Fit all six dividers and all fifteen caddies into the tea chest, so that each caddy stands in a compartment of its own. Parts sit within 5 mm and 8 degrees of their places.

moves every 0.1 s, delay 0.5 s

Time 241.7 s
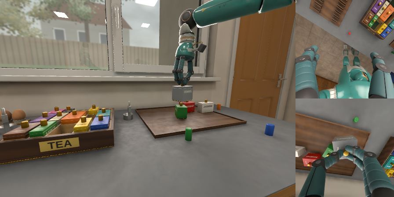C509 R538502367497600498416497445003t500489645i512509646m488510646e598444319 L406449269500600500570501571126t500575645i512426647m488426647e400424202 E454509

B520528519
B522532522
B523533523
B523533523
B521531521
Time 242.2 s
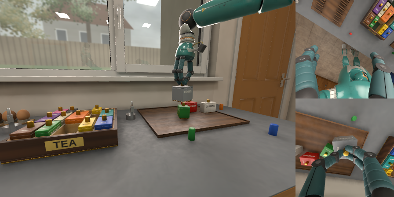C509 R538503367497600498416496445003t500489645i512509646m488510646e597444319 L406448269499600500570501571126t500575645i512426647m488426647e399424202 E454509

B518527518
B515521514
B510514510
B504506505
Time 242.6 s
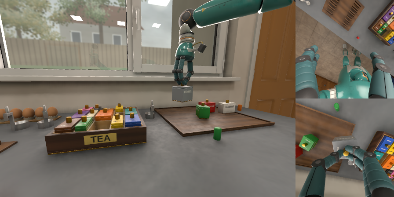C509 R538502366497600498416497445003t500489645i512509646m488510646e598444319 L406449269500600500570501571126t500575645i512426647m488426647e400424202 E454509

hold
hold
hold
hold
